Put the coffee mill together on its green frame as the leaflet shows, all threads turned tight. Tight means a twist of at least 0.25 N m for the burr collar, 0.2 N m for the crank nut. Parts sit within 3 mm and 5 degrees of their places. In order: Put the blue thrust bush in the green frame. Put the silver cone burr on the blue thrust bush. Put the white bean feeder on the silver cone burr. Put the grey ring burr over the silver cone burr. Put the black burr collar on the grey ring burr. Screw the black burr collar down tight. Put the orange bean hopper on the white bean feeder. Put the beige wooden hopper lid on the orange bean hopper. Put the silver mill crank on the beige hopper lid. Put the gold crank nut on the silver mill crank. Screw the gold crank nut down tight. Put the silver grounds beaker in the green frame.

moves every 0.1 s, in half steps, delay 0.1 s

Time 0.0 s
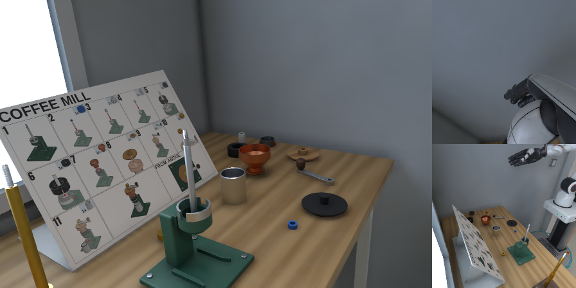C520 R583476431428540556565512575136t521485675i530648677m506649678r482650673l460647646e672440286

hold
B505500500
B518500500
B534500500
B544500500
B544500500
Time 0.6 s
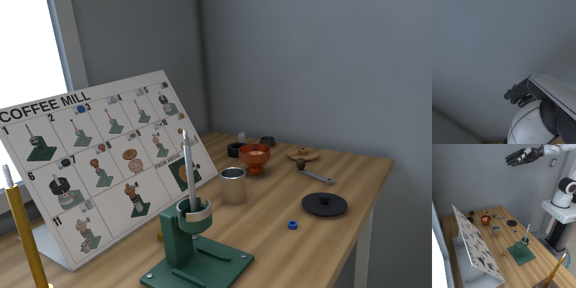C520 R576476438427540556565512575136t521484675i530648677m506649678r482650673l460647646e666440291

B534500500
B519500500
hold
hold
hold
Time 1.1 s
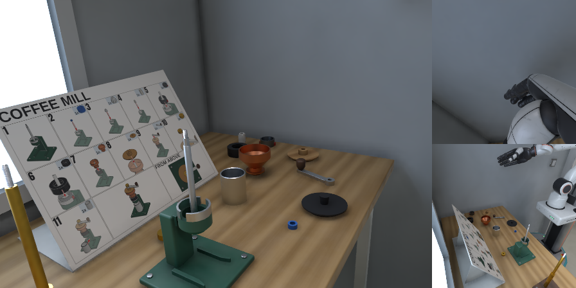C520 R566476446428540556565512575136t521484675i530648677m506649678r482650673l460647646e655440301

hold
hold
hold
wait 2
Ri498500500m500488500r500497501
Ri496500500m500457491r500465500l501486506
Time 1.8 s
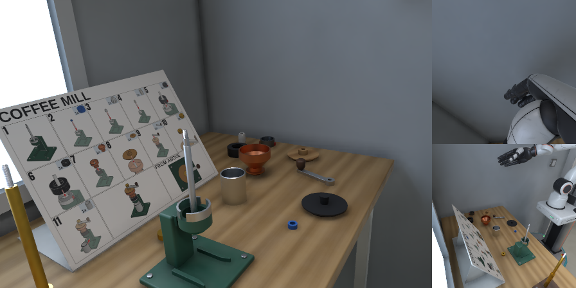C520 R566476446428540556565512575136t521484675i530648677m506649678r482650673l460647646e655440300

Ri493500499m501426462r501423476l505444506
Ri494500499m503433441r503419439l510414476
Rm505463442r503451431l509431438
Rm503490470r502486454l505469440
Rm500497490r501498484l500498466
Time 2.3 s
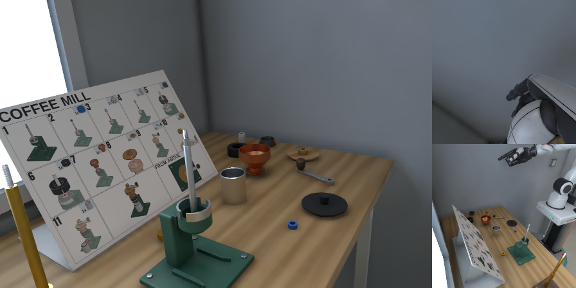C520 R566476446428540556565512575100t521484675i522648676m509564619r485558615l469557620e655440300

Rm500499496l501501493
Rr500500497l501500497
R499502503t500502501i499490502r500501495l500501497
R487508511499496498500t500508501i500484502r500501495
R473516523498494494500t500512501i500483501
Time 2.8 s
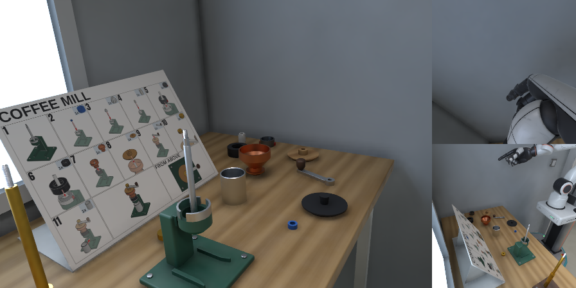C520 R566476446428540556565512575098t521485675i522646677m509562606r486556597l470555586e655440301

R456528541497490493500t500513501i500487500
R443540552495484491500i500488500
R434550557494482490500i500487500
R434556557494482490500t500503498i500487497
R439564553494482490500t500509500i500487490
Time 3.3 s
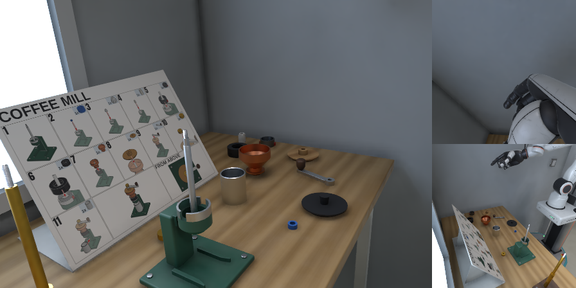C520 R553486457425548545556511582069t522500677i522620678m509562606r486557594l469556585e642432315

R444570549495480491500t500511500i501488482
R447578542496478491500t500511500i502489483
R452582531496476491500t500510500i502490490
R464578512498472490500t500510498i501492497
R478568487500468489500t500510492i500497499
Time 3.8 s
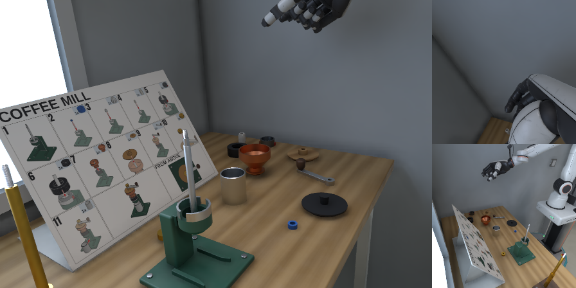C520 R538506468423557528541511591046t522513677i523600658m509562606r486557594l469556585e626429339

R495546459506468489500t500512484i500498500
R509530434508468488500t501512481
R515520421511466489500t501510486
R517522421511466489500t502509494
R511530427508466488500t500501503i501494498m500500499r500500499l501500499
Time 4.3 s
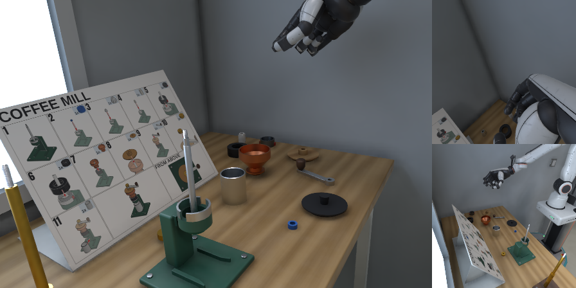C520 R535521455425565506510503599023t523534656i524594657m509561606r486557594l469556585e626429339

R505540436506464489500t499495501i500499499m500501500r500500499l501500500
R498548449503462490500t500498498i500501500r500500501
R493556460501462491500r500500501
R490562468502462493500t501505498
R487564473500462494500t501507499i501496499m500500499r500500499l500500499
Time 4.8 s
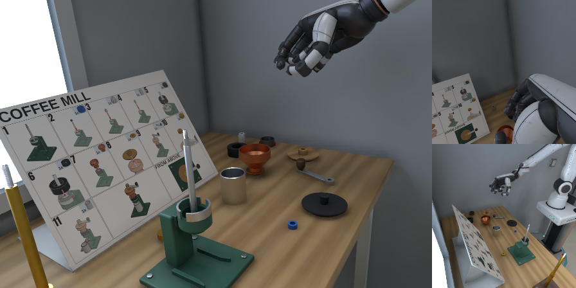C520 R536532439433573486477497597022t523535655i524593656m509562605r486557594l470556585e626429340

R486564475500464496500t501512497i501490496m500499495r500500496l500500496
R488564475500464496500t500501500i500499500m500499500r500500499l500499500
R492560469500464496500i499504501m500500502r500500501l500500501
R495554464502464495500i499506502
R498548456506464493500
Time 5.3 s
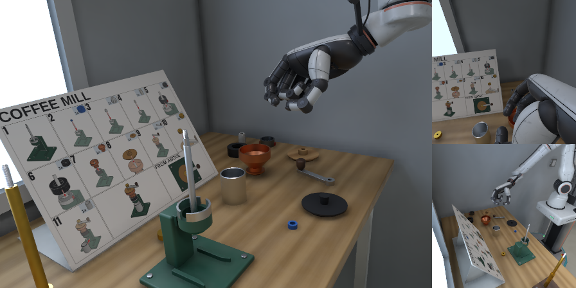C520 R533550430445576465445498583013t524541654i525591656m509561604r486557593l470555584e618432358

R500538451509464495500
R501532448509466495500
R501530446508466493500
R501532448510466492500
R500534451508466493500
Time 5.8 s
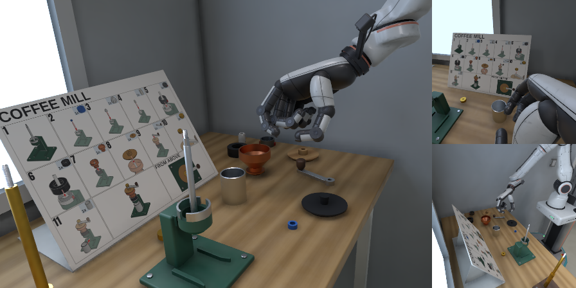C520 R533562416464582456420497559017t524539654i524593656m509562605r486557594l469556584e614435365

R497540454506464493500
R495546459504464494500
R496554461503466497500
R494554468501470497500
R497544475499476498500
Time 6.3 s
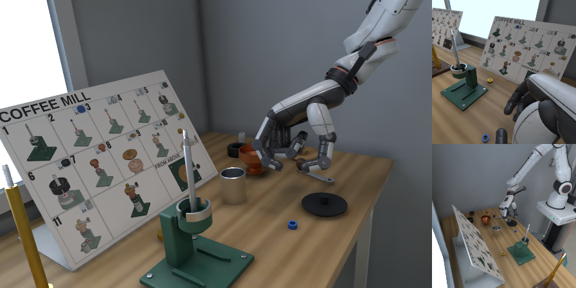C520 R533575403485587453404499529017t524539654i524593656m509562605r486557594l469556584e607439373

R498528484500484500500
R501512491
hold
hold
R502498499500500500500
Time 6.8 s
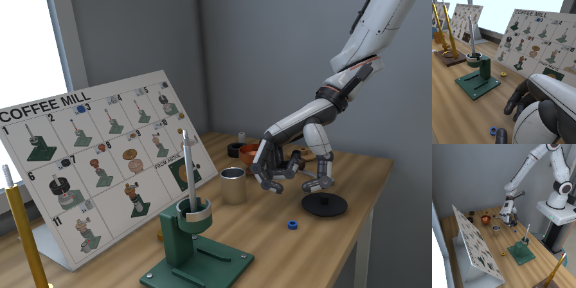C520 R533582399492587451401500516017t524539654i524593656m509562605r486557594l469556584e602443378

hold
R500504494
R498516484
R499528475
R499538470
R500538477
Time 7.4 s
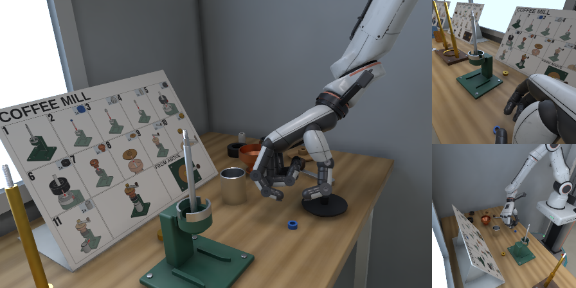C520 R532586396492587451401500516017t524539654i524593656m509562605r486557594l469556584e601445379

R501532487
R500520496
R501508497
hold
hold
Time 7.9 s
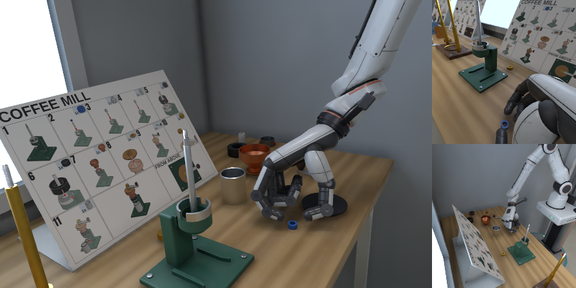C520 R532593393492587451401500516017t524539654i524593656m509562605r486557594l469556584e597448382

hold
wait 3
R502498499498500501500
hold
hold
hold
